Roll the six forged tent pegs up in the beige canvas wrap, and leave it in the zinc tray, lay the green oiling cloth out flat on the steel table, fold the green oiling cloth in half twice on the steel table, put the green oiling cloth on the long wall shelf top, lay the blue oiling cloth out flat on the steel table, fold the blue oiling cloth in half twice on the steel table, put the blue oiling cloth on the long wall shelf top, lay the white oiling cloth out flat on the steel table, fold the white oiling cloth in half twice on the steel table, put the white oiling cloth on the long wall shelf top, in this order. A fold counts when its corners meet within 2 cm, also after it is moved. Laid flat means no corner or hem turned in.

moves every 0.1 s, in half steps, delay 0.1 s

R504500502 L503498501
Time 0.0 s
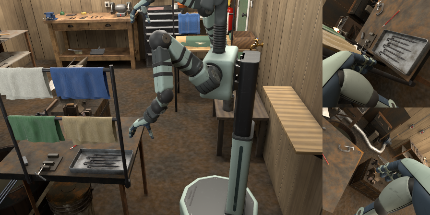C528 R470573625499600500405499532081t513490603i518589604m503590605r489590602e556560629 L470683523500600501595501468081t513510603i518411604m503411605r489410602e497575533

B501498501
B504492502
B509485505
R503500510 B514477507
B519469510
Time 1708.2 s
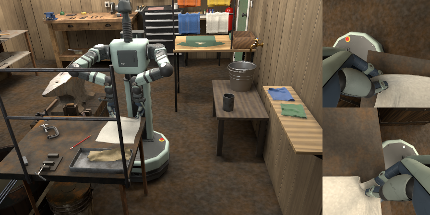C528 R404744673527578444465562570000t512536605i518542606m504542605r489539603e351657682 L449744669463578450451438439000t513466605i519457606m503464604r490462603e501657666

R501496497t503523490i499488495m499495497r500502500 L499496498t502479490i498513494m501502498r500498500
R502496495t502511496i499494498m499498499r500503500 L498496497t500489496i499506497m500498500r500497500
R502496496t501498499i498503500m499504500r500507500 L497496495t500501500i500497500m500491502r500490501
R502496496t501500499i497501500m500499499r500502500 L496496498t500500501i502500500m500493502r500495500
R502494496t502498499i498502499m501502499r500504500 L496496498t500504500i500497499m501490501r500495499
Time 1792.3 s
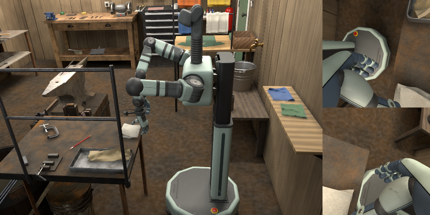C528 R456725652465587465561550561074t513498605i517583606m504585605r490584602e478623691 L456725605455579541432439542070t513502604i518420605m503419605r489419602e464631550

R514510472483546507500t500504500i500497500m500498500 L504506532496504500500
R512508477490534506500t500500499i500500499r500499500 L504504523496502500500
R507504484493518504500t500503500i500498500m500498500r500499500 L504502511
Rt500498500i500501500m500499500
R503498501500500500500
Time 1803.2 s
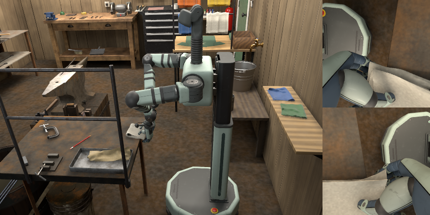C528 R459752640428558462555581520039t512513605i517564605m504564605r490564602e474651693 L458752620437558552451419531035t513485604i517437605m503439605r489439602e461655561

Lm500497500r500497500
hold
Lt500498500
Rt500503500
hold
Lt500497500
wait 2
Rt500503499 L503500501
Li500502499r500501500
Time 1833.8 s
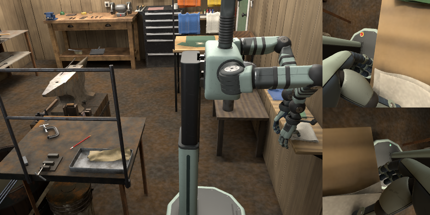C528 R656707535549583528423556469076t512494604i518583605m503582605r489583602e639603491 L658708562541583462568444452079t513508604i518416606m503417605r489417602e653608611

R504500495498498504500 L504498502m500497500
R505500497498500504500t501495498i500505499m500505500r500505500 L504500502502500503500t500502499i500496499m500496500r501496500
R503500498498500504500t501498499i500501500m500502500r500502500 L504500502502500503500
R500500500498500504500t501496498i500503499m500504500r500504500 L501500502502500503500t501503499i499498499m500497500r500497500
R500500500t500498500 L501500502t501503500
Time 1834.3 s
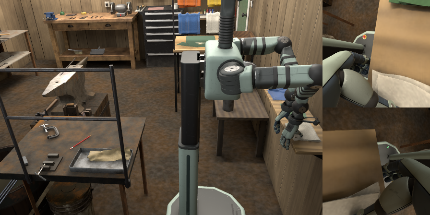C528 R657708534546585526421553468081t513490603i518587605m503587605r489587602e639603492 L659708562538585464569448450081t512509603i518412605m503412606r490412602e653608610

R498500501499500503500t500499500 L498500501501500502500i500499500
R497498499t500501501 L498498501t500499500
R497494499 L497494499
R498490501 L498490501
R498484501 L498482501
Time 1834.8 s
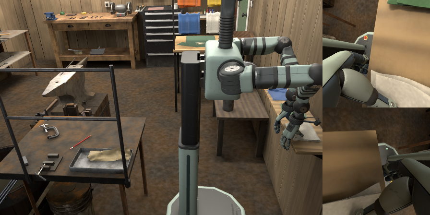C528 R657707534544586526420551467081t513489603i518589604m503590605r489590602e639603493 L659707562537586465570449450081t513511603i518411604m503411606r489410602e653608609

R497476502 L498476501
R496472500 L496474500
R497474499 L496474500
R497480499 L497478499
R498486501 L498486501
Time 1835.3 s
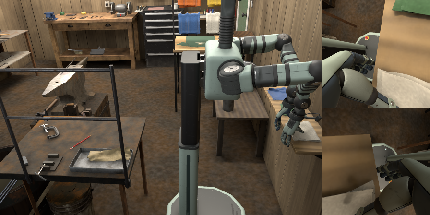C528 R657702534544586526420551467081t513489603i518589604m503590605r489590602e638598492 L659701562537586465570449450081t513511603i518411604m503411606r489410602e653603611

L498494501
hold
hold
R498494501 L498494501
R497486502 L497486502
R496476500 L496474500
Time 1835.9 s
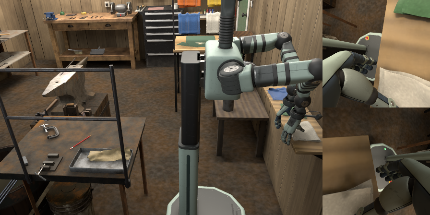C528 R657700534544586526420551467081t513489603i518589604m503590605r489590602e638598492 L659700562537586465570449450081t513511603i518411604m503411606r489410602e653602611

R496466500t500501500m500499500r500499500 L494466501
R494454501501500497500 L494456501499500498500
R489448501502500495500t500503501i499498501m500498500r500498500 L489450501498500497500t500497501i500503501m500501500r500502500
R483448498504500491500t500504502m500499500r500497500 L485448506495500491500t500496502r500503500
R480450497507500487500t500511503i500495502m500498501r500495500 L480448509491500489500t500490503i500507502m500502500r500506500e492474539
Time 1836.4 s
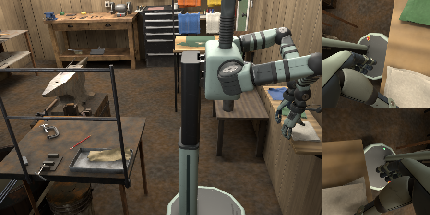C528 R656690534546585526421553468081t513491603i518589604m503589605r489589602e636591489 L658691562538585464569448450081t513510603i518412604m503411606r489411602e652596614

R475452496506502485500t500502501i500498501m500498500r500499500 L477450516490498487500t500498501i500503501m500502500r500502500
R471454493506502485500t500503500i500496500m500496500r500497500 L476454518489498485500t500498500i500504500m500504500r500503500
R471458493507500487500r500496500 L476460518490500487500t500499499m500504500r500503500
R475468493506500490500i500497500m500496500 L477468516492500491500i500502499m500504500r500504500
R481478495503500494500t500499500m500496500 L482478513494500494500t499500500i500499500m501500500
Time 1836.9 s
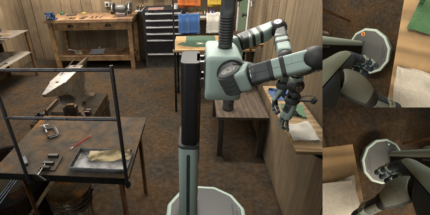C528 R649677532557576531429565472074t513497605i518582605m503584606r489582602e628581479 L652677566549576457562435456073t513502605i518419606m503416605r489417602e649587626

R487488498502500496500t500499500i500499500 L489488509t500491501i500504501m500503500
R495494498 L495494503499500498500t500499500i500501500m500501500
Rt500501500 Lt500499500
Rt500508501i500495501m500497500 Lt500490500i500505500m500503500
Rt500499500i500499500m500500499 Lt500503500i500499500m500502500
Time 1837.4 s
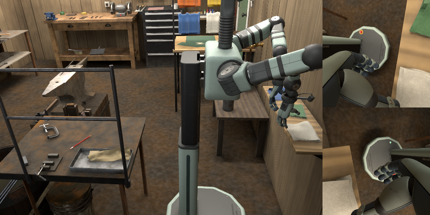C528 R648674532559574532431567473071t513497605i517581606m503581606r489582602e626580477 L651674568551574455561433458068t513499605i518421606m503418605r489419602e648586628

Rt500499500m500500499 Lt500505499m500501500
Rt500509500i500495500m500497500
Rt500521500i500489500m500494500 L497500502
Rt500495499i500503500m500501501
Rt500491498i500506499m500503500
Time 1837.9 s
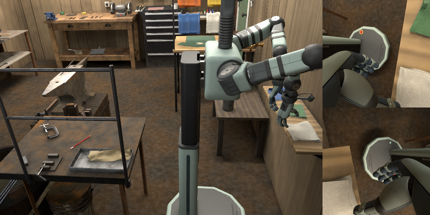C528 R647675532559574532431567473054t513508606i517573606m503577605r489582602e626580477 L651674568551574455561433458070t513502604i518420606m503420605r489419602e648586628

Rt500488498i500508499m500504500
hold
hold
hold
hold
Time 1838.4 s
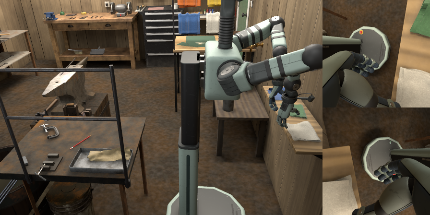C528 R647675532559574532431567473070t513498604i518581605m503580605r489582602e626580477 L651675568550574455561433458070t512502604i518420606m503420605r489419602e648586628

hold
hold
hold
hold
hold
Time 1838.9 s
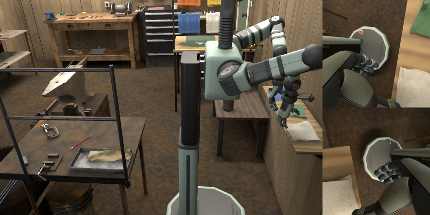C528 R647675532559574532431567473070t513498604i518581605m503580605r489582602e626580477 L651675568550574455561433458070t512502604i518420606m503420605r489419602e648586628

hold
hold
hold
hold
hold
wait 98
done
